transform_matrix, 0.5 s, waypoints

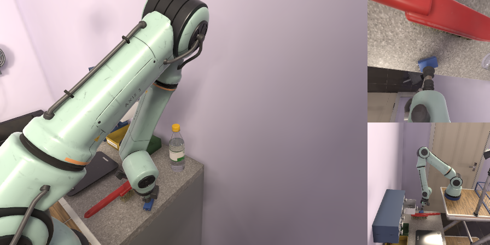R 566 29 40, 17 23 -96, 84 48 27, 0. Camera 306 -370 613, 65 56 -51, 64 -77 -2
matrix: -0.521 0.835 0.174 0.566 0.846 0.479 0.233 0.029 0.111 0.269 -0.957 0.040; gripper: 0.000

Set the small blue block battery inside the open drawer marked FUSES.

matrix: -0.522 0.835 0.176 0.571 0.846 0.480 0.233 0.035 0.110 0.270 -0.957 0.010
